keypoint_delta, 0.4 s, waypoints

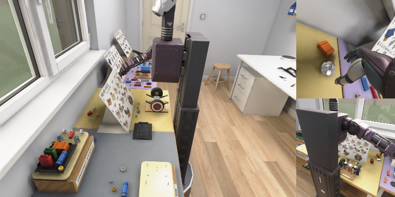R -236 666 1396, 0 100 0, -79 0 61, 61, tips 13 3 105, 20 77 106, 5 76 105, -8 34 55, -18 33 49. Base. Camera 734, 2 50 86, 100 -3 0

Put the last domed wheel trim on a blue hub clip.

R497507495502500498495500503t500498499i500500499m500502500r500500501l500500501 B500500500
